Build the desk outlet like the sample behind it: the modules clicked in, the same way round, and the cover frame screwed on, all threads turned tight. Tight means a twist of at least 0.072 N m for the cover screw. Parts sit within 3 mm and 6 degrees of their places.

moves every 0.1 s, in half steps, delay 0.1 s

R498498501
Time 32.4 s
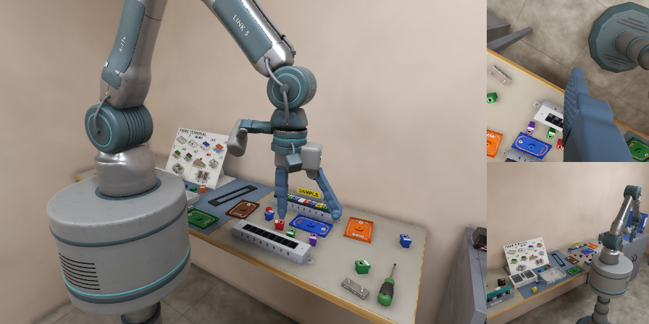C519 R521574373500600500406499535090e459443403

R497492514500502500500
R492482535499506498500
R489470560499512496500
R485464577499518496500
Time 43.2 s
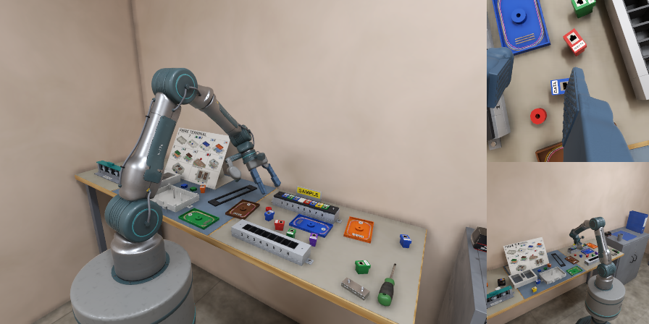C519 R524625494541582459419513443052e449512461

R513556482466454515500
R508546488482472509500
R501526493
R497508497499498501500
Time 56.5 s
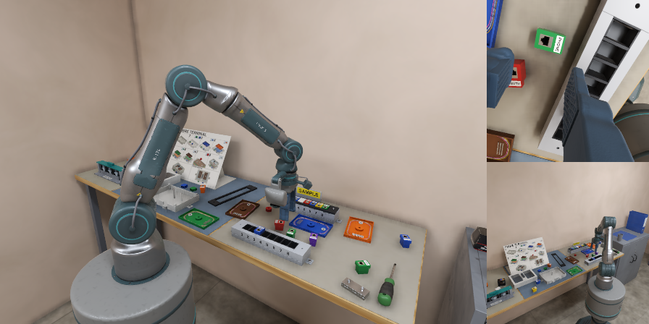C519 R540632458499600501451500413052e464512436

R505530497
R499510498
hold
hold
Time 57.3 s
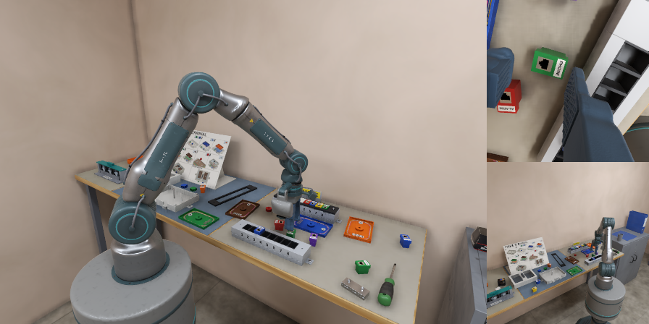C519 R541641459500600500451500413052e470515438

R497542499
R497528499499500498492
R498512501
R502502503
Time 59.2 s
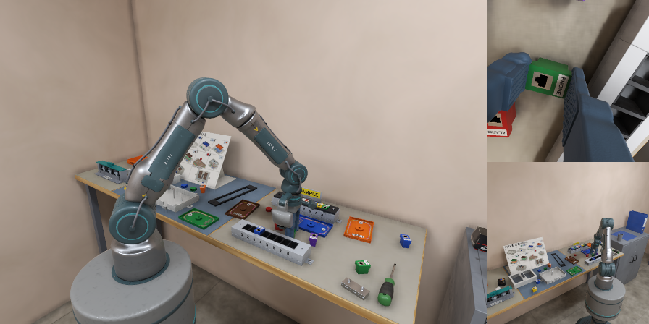C519 R541647459500600500451500413036e473518439

R495450498500502500500
R493428499500516500500
R488422500500534500500
R483428503500560500500
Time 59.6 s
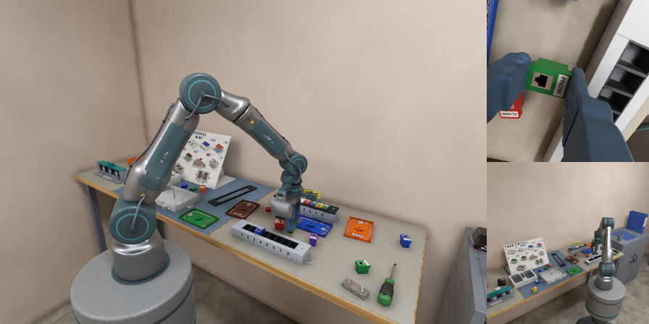C519 R540635459501600500441500419036e466513438

R479440505500582500500
R476456506501592501500
R474464505502594501500
R469472506502594501500
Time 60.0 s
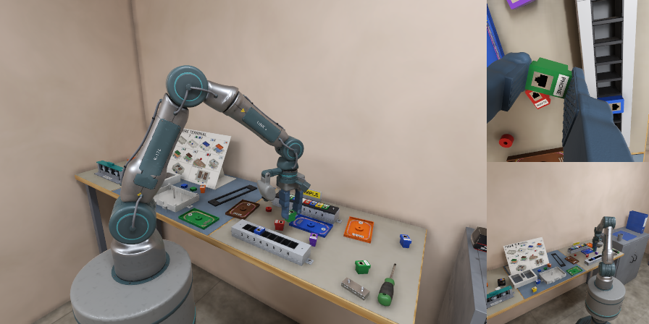C519 R536624461501600500403500476036e459509436

R466476507502594501500
R464482508502594500500
R466486508502596500500
R465490508500596500500
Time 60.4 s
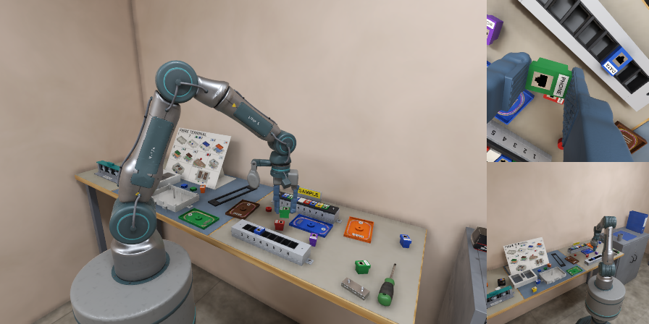C519 R529621463501600500409501542036e453507435

R465494508500594500500
R464496509503594501500
R464498509503594500500
R461502508502594501500
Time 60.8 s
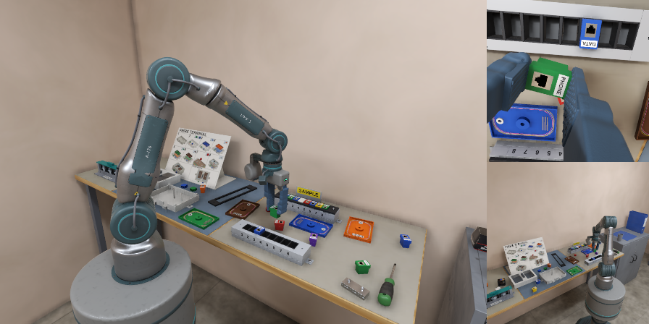C519 R522621465500600500455500589036e448505435

R461504509502594501500
R461508510502594501500
R459512509502594500500
R462522508500594500500
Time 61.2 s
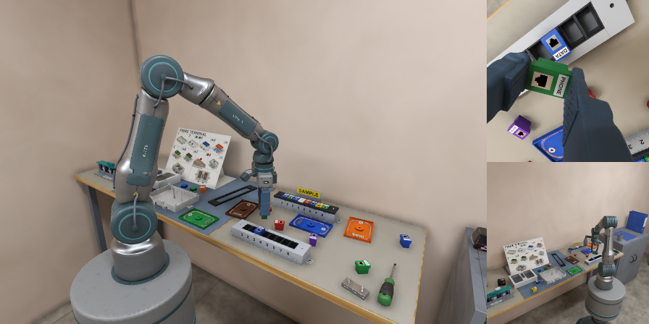C519 R515623467500600500512500599036e444504435

R465532508500588500500
R476544505500566500500
R487544502502540499500
R496526500502518499500
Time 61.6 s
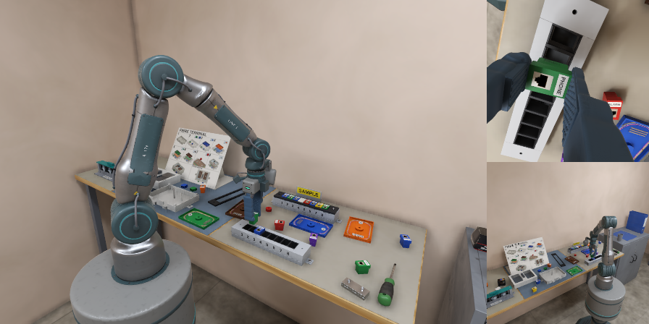C519 R510632468500600500557500582036e445504436

R497508499
hold
R497496500500500500500
R499498498
R500500500500502500500
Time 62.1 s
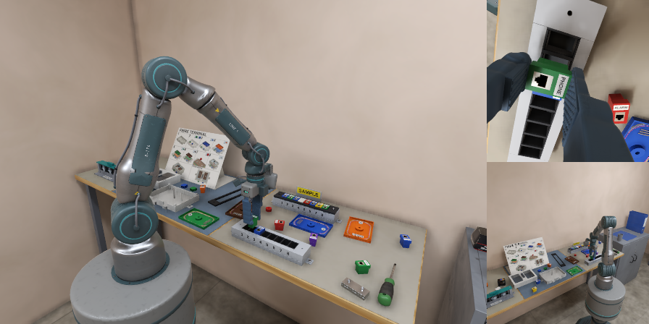C519 R510633468500600500559500581036e446505437

R503506500
R501510502
R500514500
R497514500
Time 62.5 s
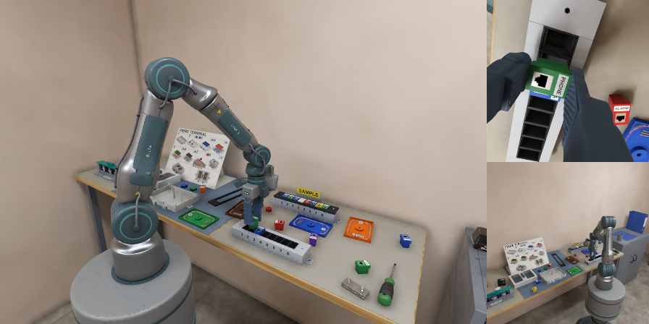C519 R511635468500600500560500580036e448505438

R497514500
R499512498
R499510498
R497506500
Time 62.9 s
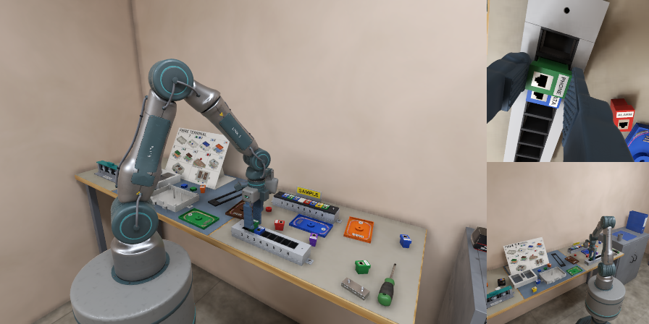C519 R511638468500600500560500580036e450506439

R497504500
hold
hold
R497498500
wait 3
R499498498500500500511
hold
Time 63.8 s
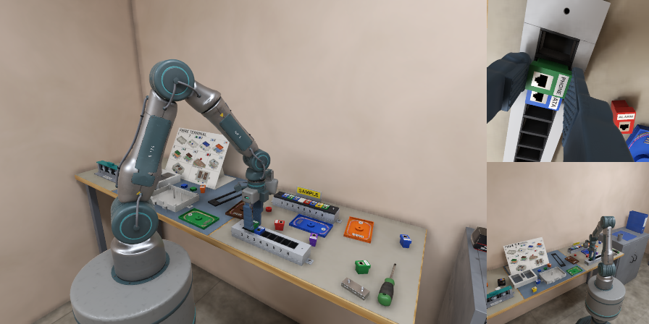C519 R511639468500600500560500580036e450506439

hold
hold
R497492500
R498476501
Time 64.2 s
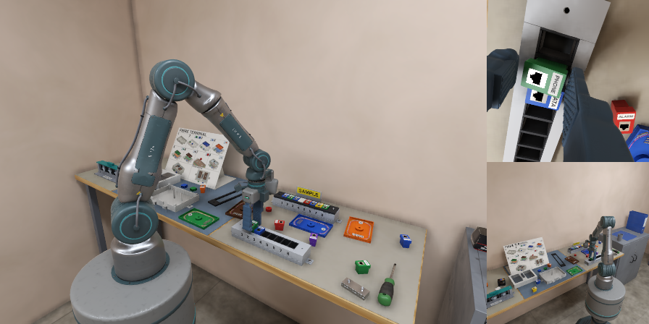C519 R511639468500600500560500580048e450506439

R497466502500502500505
R489470498
R480484490
R476492478
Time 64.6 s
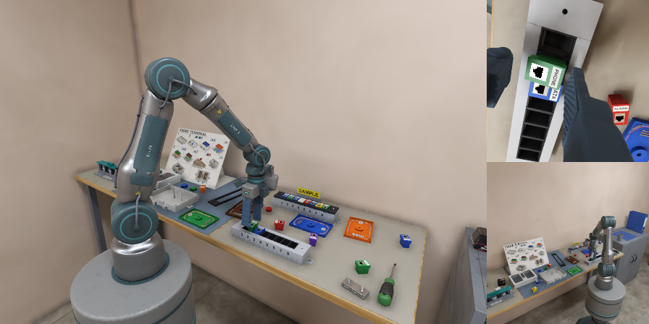C519 R510634468500600500560500580053e446505437

R478500474
R484514479
R493524490
R496528498
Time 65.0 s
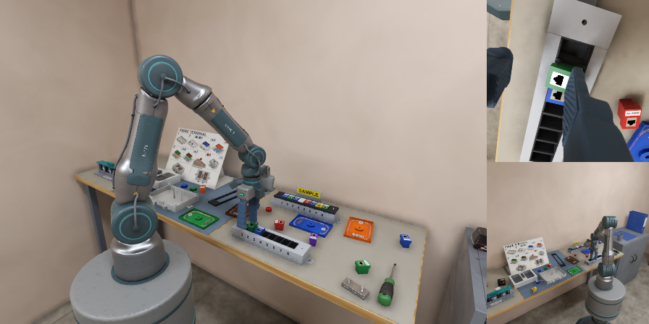C519 R507636464500600500560500580053e445504436

R495526496
R495520496
R494520495
R494520495
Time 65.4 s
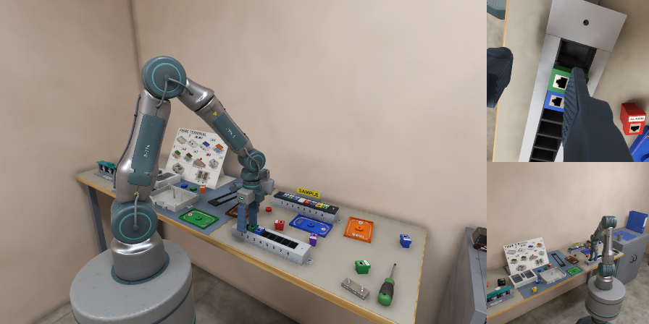C519 R507638465501600501560499580053e446505436

R494518495
R494520495
R492520493
R492518493
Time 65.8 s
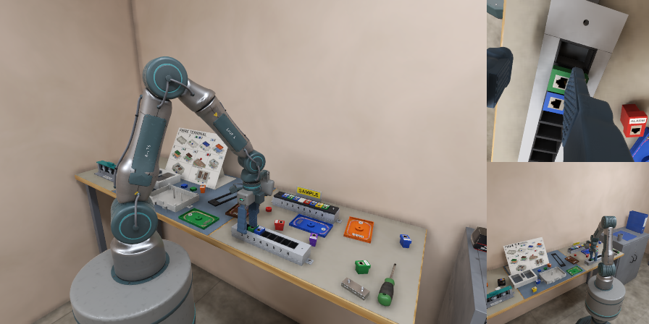C519 R507639465501600501560499580053e447505437

hold
hold
R492496493
R491474494497498502500
R490452500496490501500
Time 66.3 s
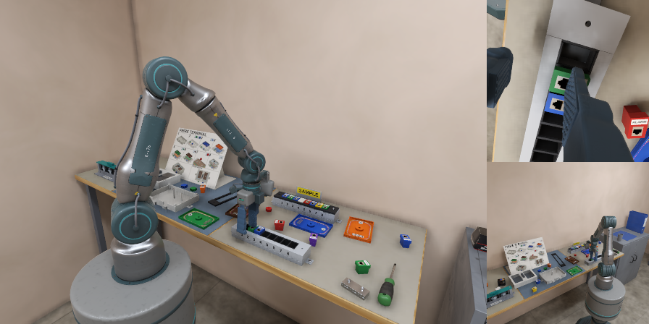C519 R506637464500600500560500580053e445504436

R483442510496478501500
R463448527494464499500
R443458544492450498500
R421472559487436498500
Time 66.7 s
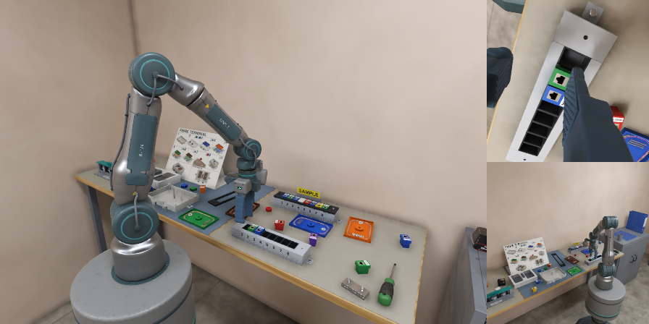C519 R498626471502600495534504594053e436502434

R412482568487426499500
R408490572485418500500
R411496569486414498500
R415498567484412498500
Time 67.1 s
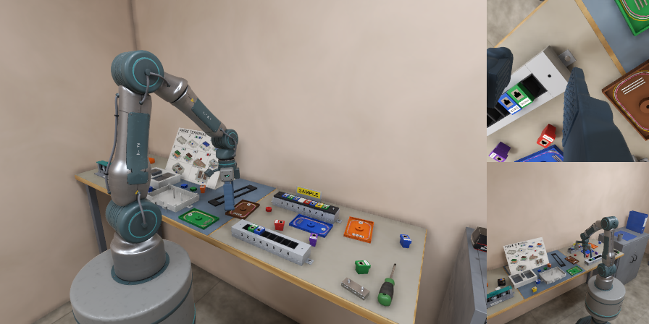C519 R482625484508599487484514598053e429501435

R418498563484412499500
R422498560482412498500
R425498560481412497500
R428498559482412497500
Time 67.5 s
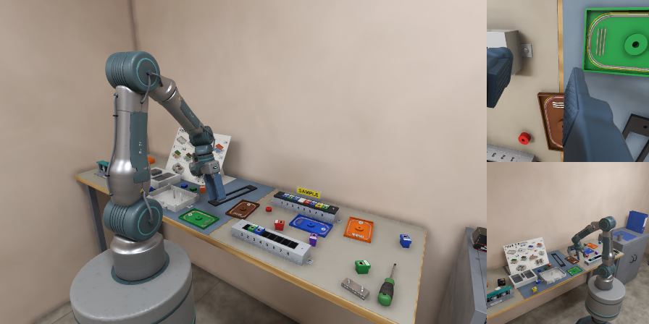C519 R466625496521596483431527567053e425501440

R430498559480414497500
R431498558479414495500
R431498558479414493500
R432498559479414492500
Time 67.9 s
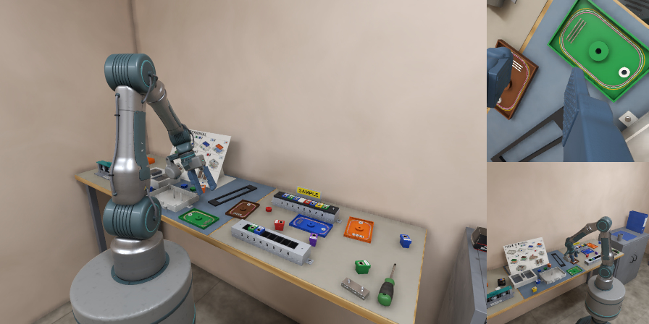C519 R451624510537592487407538502053e421502446

R432498559478414491500
R432498558478416490500
R432498558478416486500
R433496561478416485500
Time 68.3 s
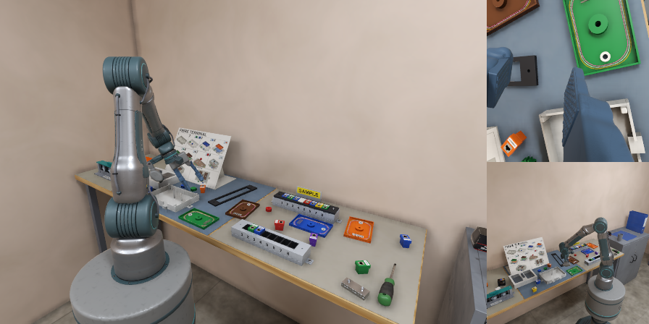C519 R438624521548587497423540450053e415504452

R430496562477416482500
R427496564478416480500
R424496566478418479500
R423496567479418476500
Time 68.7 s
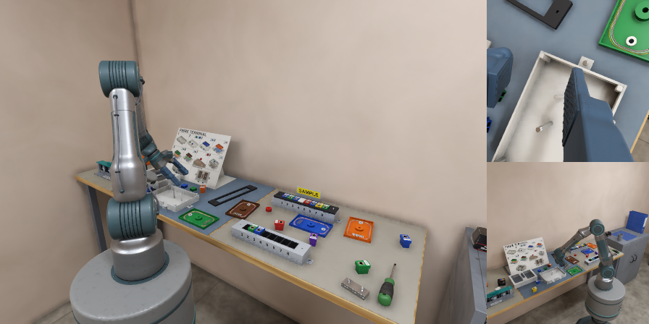C519 R423624534557581515473536411053e407507458

R420496570479418475500
R414496574481418471500
R411494578482420469500
R405498580485424468500
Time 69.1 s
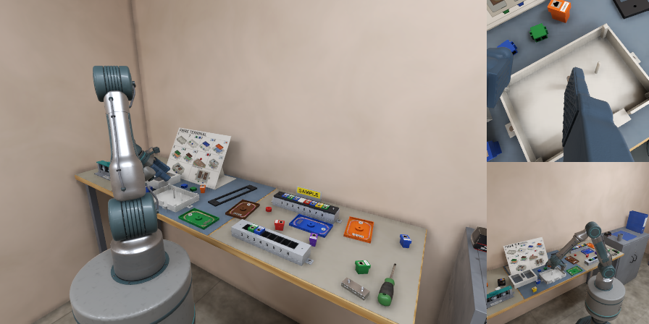C519 R403623552557572540540518410053e398510464

R404502580489430470500
R412508574492440474500
R425516564493452478500
R448528544496468485500
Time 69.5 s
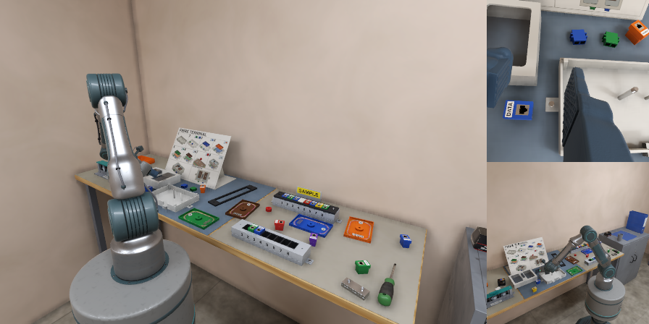C519 R386627567550565557574501433053e389516471

R468536525498482493500
R490526509501492499500
hold
R503498497
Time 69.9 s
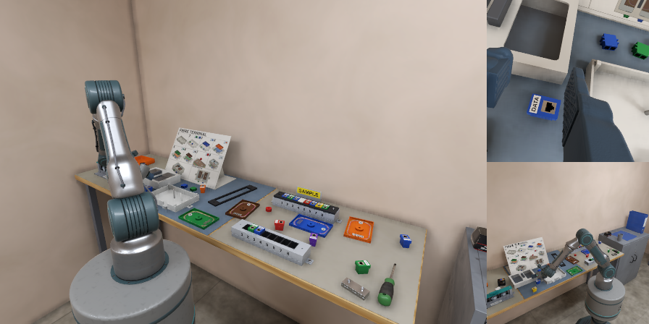C519 R383631569549564559578500437053e386520475

hold
R500498497500500500500
hold
R503504495
R506518492
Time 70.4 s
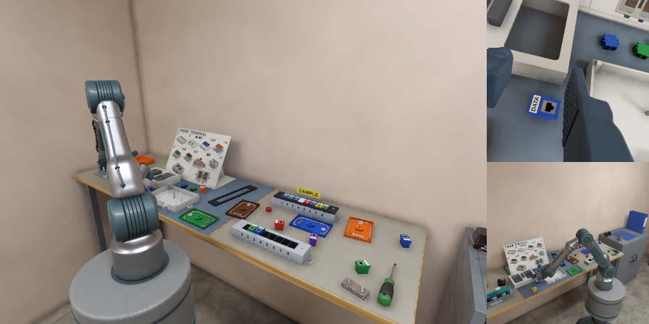C519 R383632569548564559578500437053e386520475

R508536491500498500500
R506552492
R503550495
R502538496
